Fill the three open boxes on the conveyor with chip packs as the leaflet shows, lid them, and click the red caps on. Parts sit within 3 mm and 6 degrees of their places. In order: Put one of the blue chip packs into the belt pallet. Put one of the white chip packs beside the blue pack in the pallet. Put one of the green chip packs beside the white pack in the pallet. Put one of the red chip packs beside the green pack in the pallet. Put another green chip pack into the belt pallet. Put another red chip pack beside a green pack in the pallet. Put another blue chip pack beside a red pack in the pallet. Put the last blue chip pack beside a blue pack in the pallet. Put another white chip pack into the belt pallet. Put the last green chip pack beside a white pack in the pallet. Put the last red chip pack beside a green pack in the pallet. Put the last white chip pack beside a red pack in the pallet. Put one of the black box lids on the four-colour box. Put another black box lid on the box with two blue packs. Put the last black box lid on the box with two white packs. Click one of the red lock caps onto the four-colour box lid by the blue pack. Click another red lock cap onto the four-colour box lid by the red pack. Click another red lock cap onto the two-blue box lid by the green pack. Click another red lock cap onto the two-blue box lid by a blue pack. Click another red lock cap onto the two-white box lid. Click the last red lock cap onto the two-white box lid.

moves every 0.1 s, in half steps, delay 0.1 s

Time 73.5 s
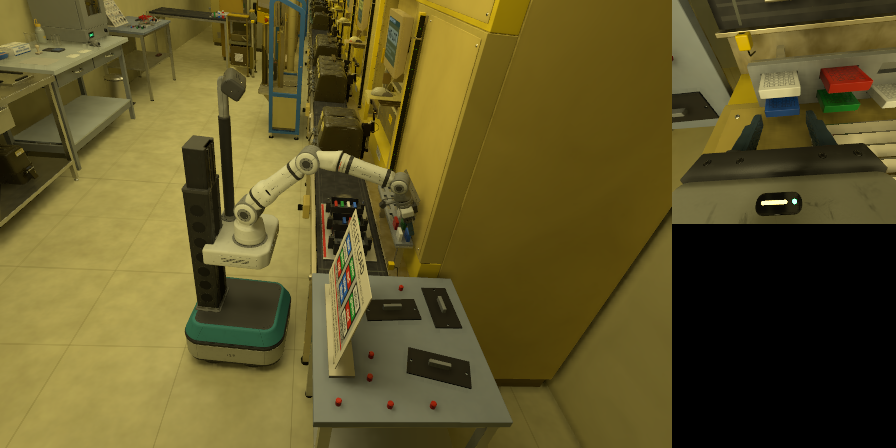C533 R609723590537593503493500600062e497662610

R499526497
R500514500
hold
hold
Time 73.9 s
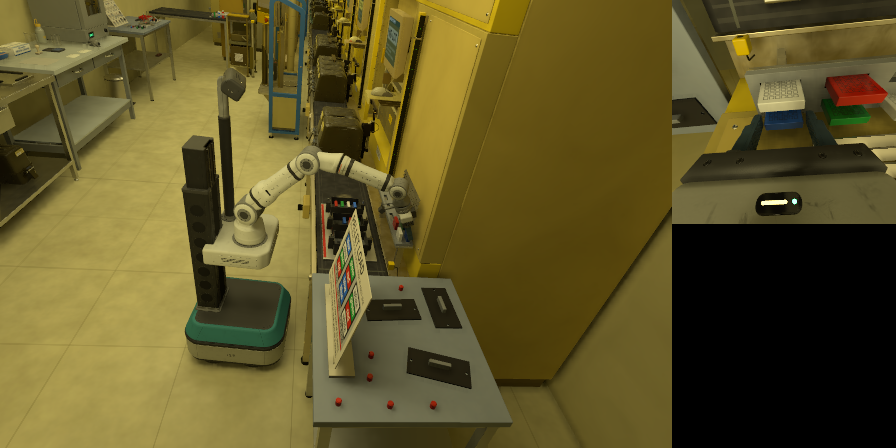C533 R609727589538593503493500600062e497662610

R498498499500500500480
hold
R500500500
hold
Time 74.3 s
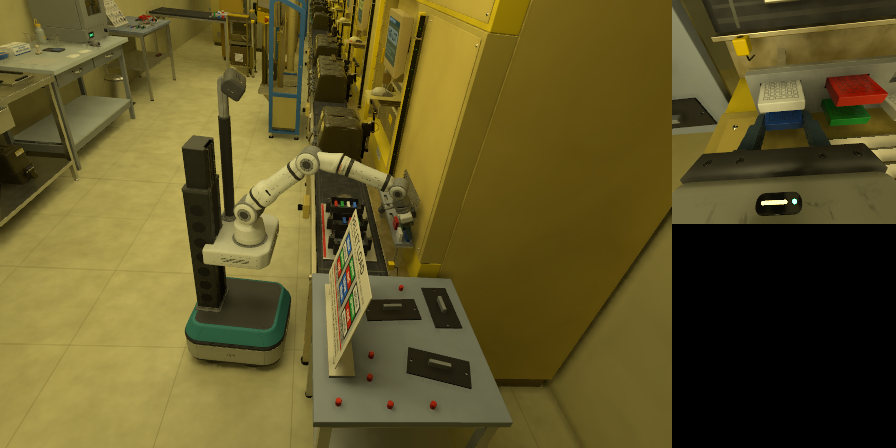C533 R609727589538593503493500600050e497662610

hold
hold
R500480500
R500458500
R500428500
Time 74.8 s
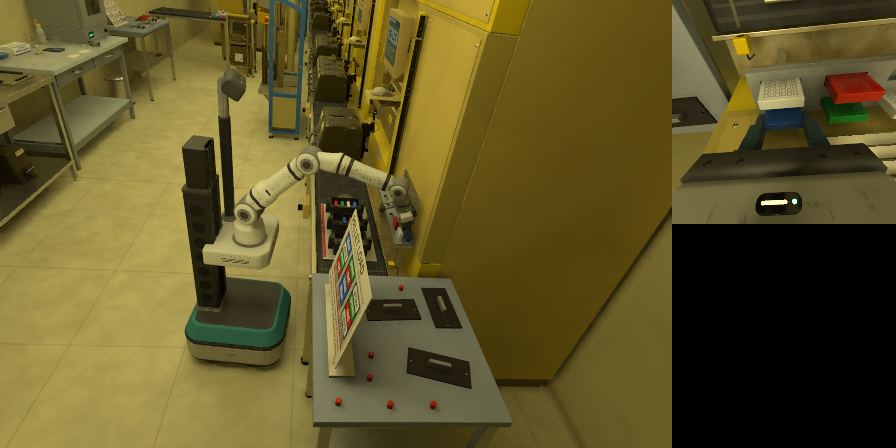C533 R609723589537593503493500600050e497662610

R497418501
R486430509
R471458521
R447488537
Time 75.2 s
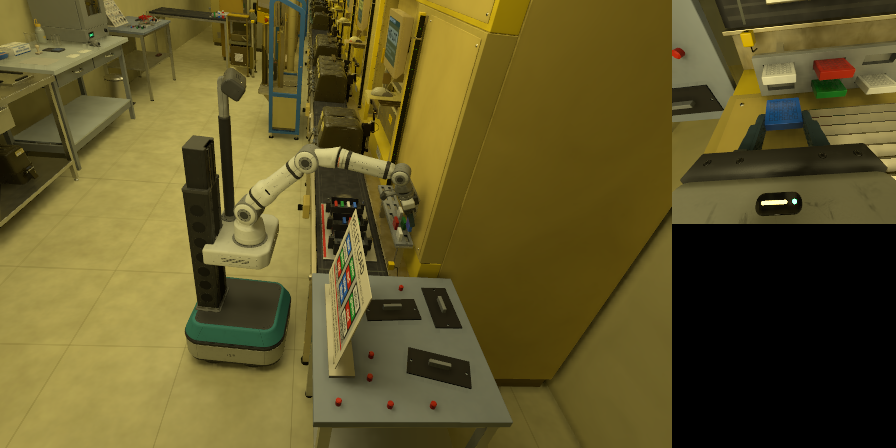C533 R606710591538593502493500600050e494659611

R427510551
R410522560
R405524562
R404526564
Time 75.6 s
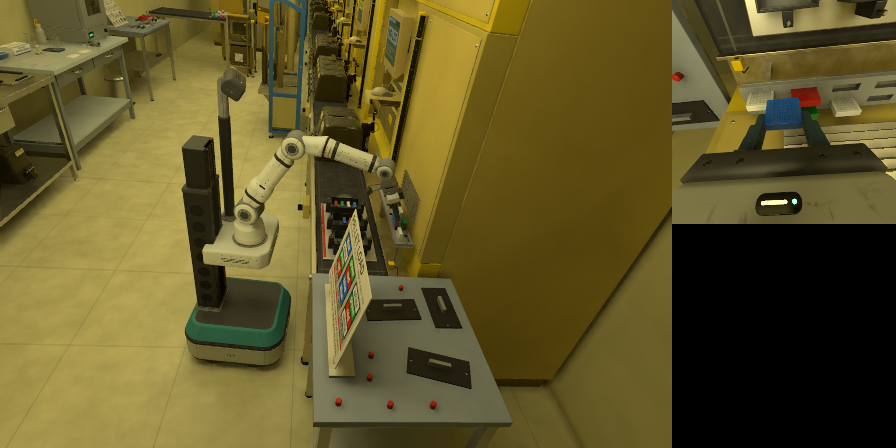C533 R590713602538592502494500600050e477647618

R406526565
R407526563
R407524563
R406524565
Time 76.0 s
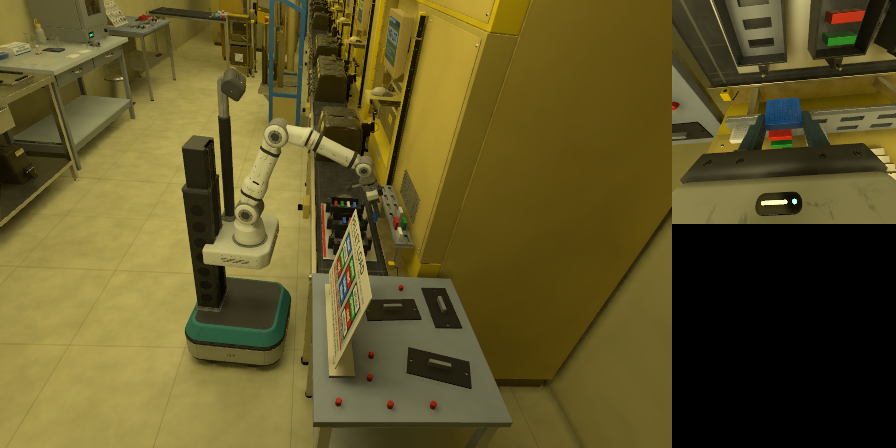C533 R570719615538592502494500600050e459640623

R406524565
R407524563
R408524561500500500500
R408528561
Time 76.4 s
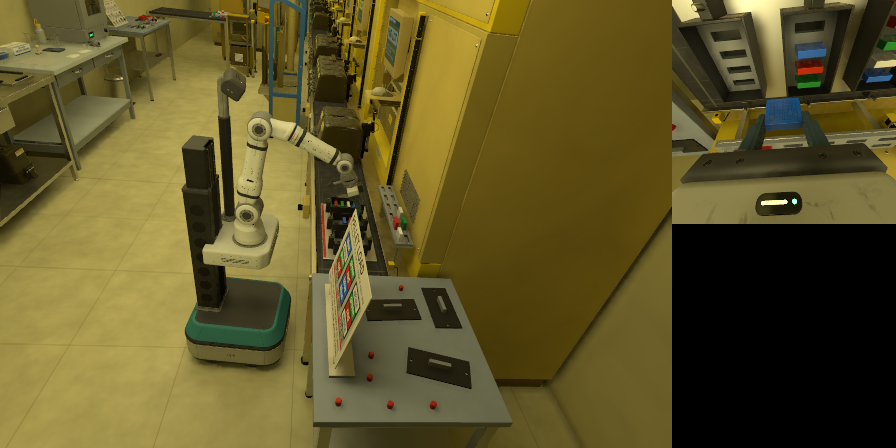C533 R551724628538592502494500600050e442637626

R413532559
R433546545
R456562530
R479574515
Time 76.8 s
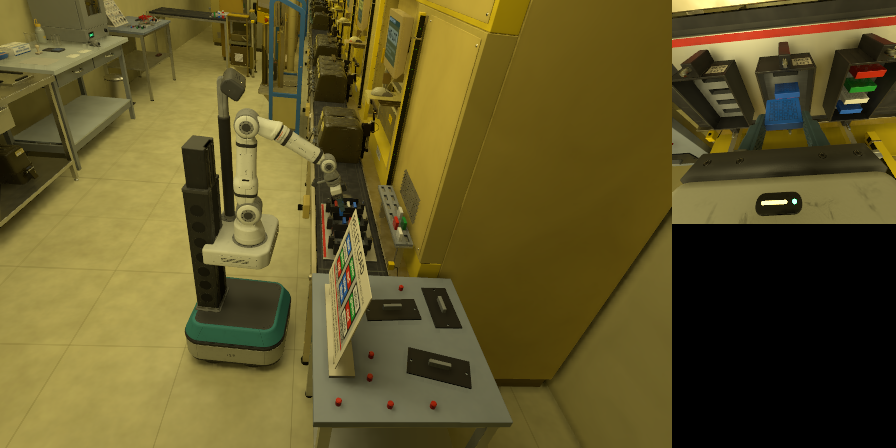C533 R537733638538592502494500600050e433637626

R492574505
R498562499
R500546500
R500524500
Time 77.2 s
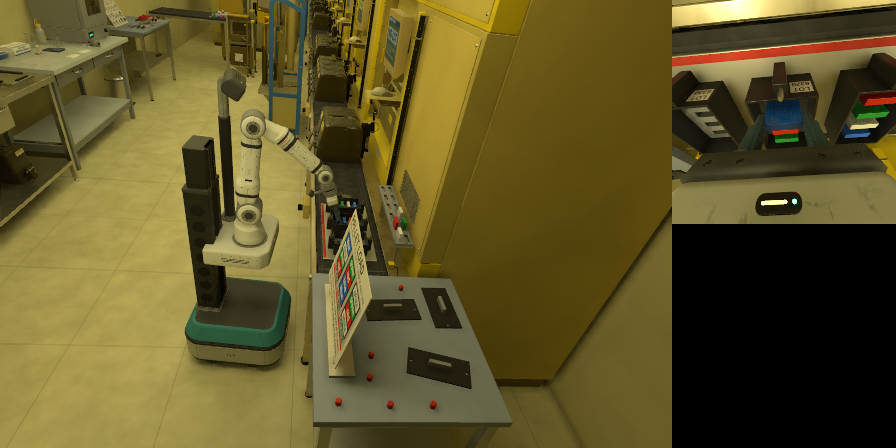C533 R536746639538592503494500600050e440637627

hold
hold
hold
R503500499
R503506499501500503500
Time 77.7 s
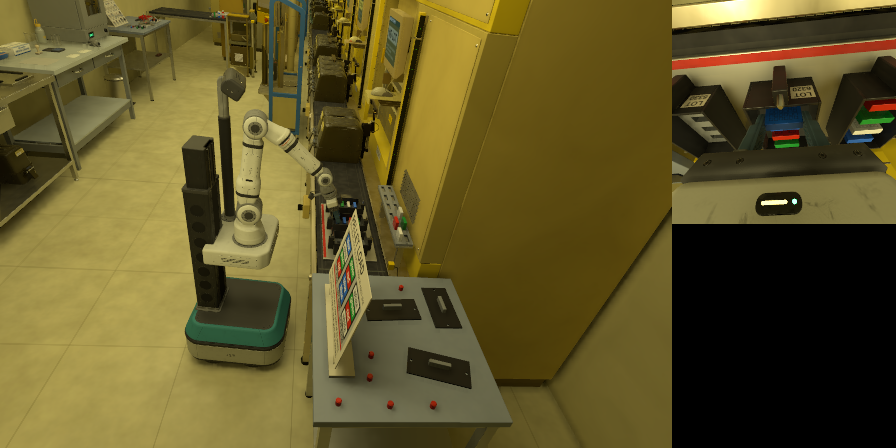C533 R536748639538592503493500600050e440637627

R503510499
R501512498
R498510499
R500512500
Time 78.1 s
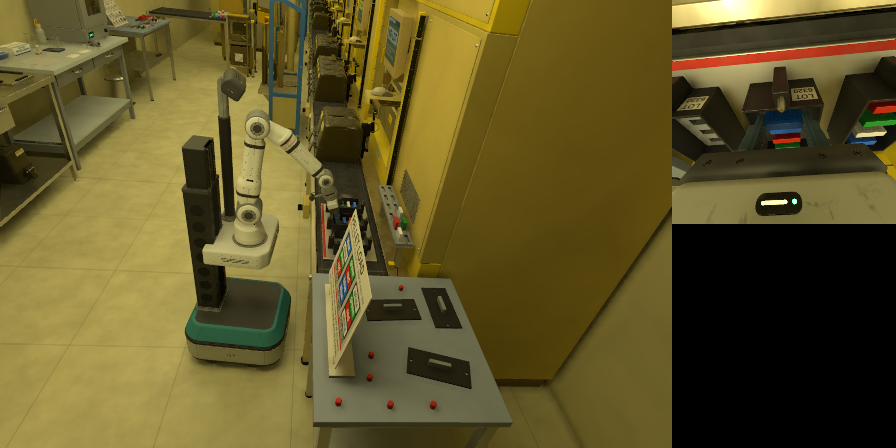C533 R536750638537593503494499600050e443637628

R500512500
R500512500
R500510500
R500508500
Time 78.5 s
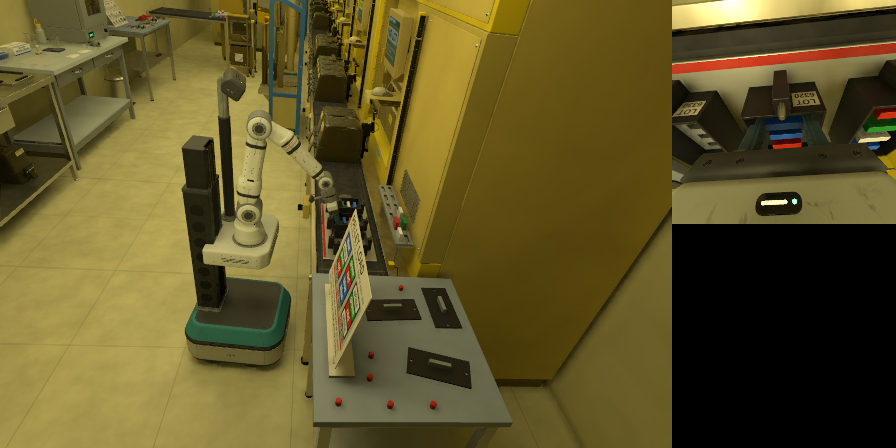C533 R537752638537593503494499600050e445638628

hold
hold
R500500500500500500515
R500500500500500500507
hold
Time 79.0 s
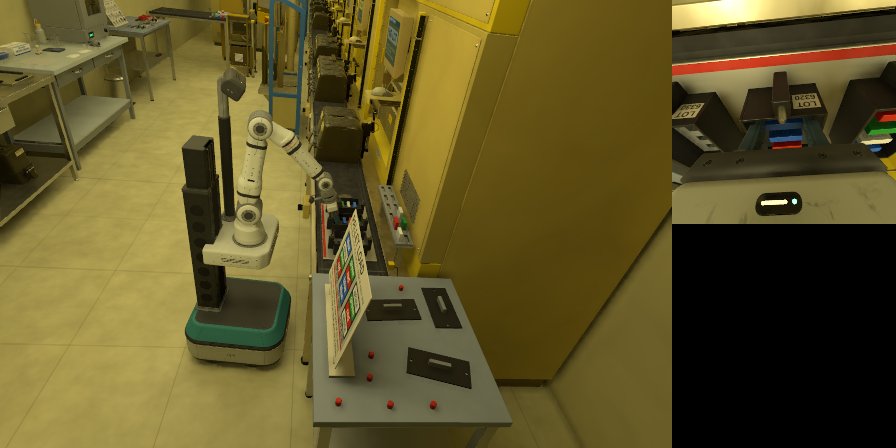C533 R537753638537593503494499600051e445638628

hold
hold
hold
R500480500
R500456500
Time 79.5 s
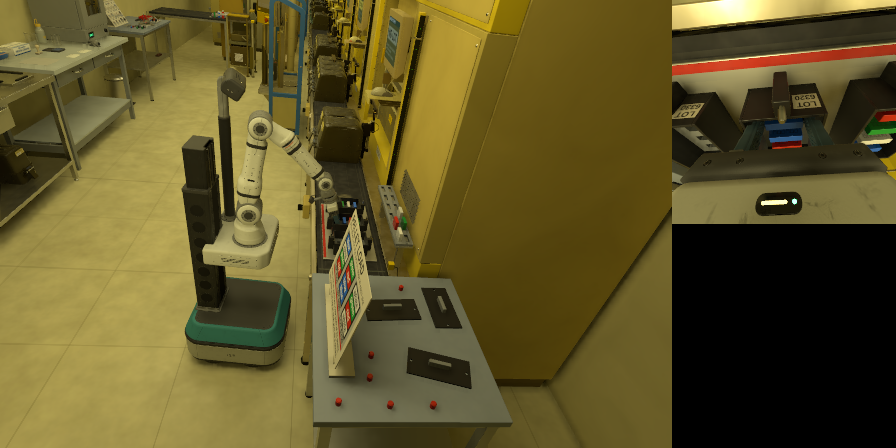C533 R537753638537593503494499600057e445638628

R503428499
R509412493
R528416479
R549434463500500500504
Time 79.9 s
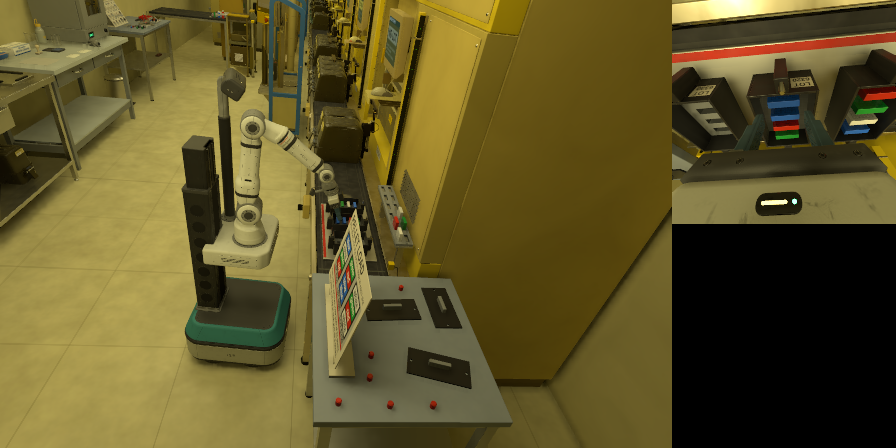C533 R538738637537593503494499600057e436637627

R572458446
R582470437
R587476431
R589478431
